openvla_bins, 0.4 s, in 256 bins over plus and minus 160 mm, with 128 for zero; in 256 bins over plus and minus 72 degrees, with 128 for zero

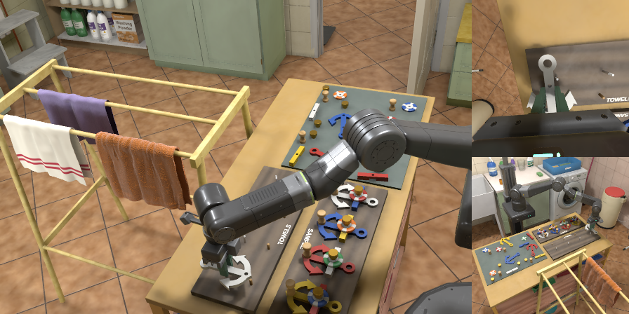R -24 273 1287, 12 76 64, 40 -63 67, 17. Base. Camera 1109, -12 -76 -64

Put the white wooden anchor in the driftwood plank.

127 135 132 128 128 128 24 128 128 128
